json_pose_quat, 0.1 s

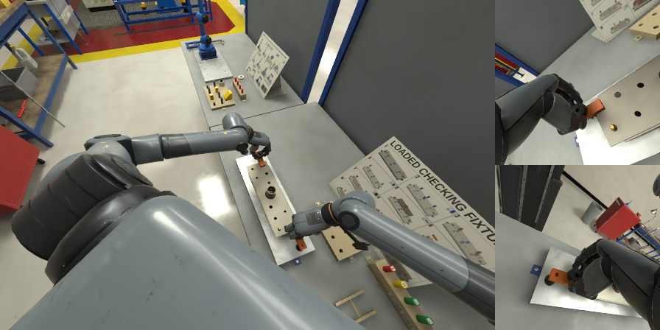R 321 -33 99, -1 -1 -100, -60 80 0, 24, tips 17 27 123, 25 68 124, 6 67 124, -13 40 58. L 533 257 97, 0 1 -100, -82 57 1, 24, tips 17 -27 123, 25 -68 124, 6 -66 123, -13 -41 58. Base. Camera 108 38 729, 46 31 -83, 56 -83 0
{"right": {"position": [0.321, -0.033, 0.099], "rotation": [0.004, 0.317, -0.948, 0.002], "gripper": 0.024, "thumb": [0.017, 0.027, 0.123], "index": [0.025, 0.068, 0.124], "middle": [0.006, 0.067, 0.124], "ring": [-0.013, 0.040, 0.058]}, "left": {"position": [0.533, 0.257, 0.097], "rotation": [0.002, -0.465, 0.885, 0.006], "gripper": 0.024, "thumb": [0.017, -0.027, 0.123], "index": [0.025, -0.068, 0.124], "middle": [0.006, -0.066, 0.123], "ring": [-0.013, -0.041, 0.058]}, "base": [0.000, 0.000, 0.000]}

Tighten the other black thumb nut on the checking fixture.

{"right": {"position": [0.321, -0.031, 0.099], "rotation": [0.002, 0.122, -0.993, 0.000], "gripper": 0.009, "thumb": [0.020, 0.054, 0.113], "index": [0.024, 0.054, 0.120], "middle": [0.006, 0.056, 0.120], "ring": [-0.013, 0.041, 0.058]}, "left": {"position": [0.535, 0.259, 0.097], "rotation": [-0.001, -0.285, 0.958, 0.005], "gripper": 0.009, "thumb": [0.020, -0.057, 0.112], "index": [0.024, -0.053, 0.120], "middle": [0.006, -0.055, 0.119]}}
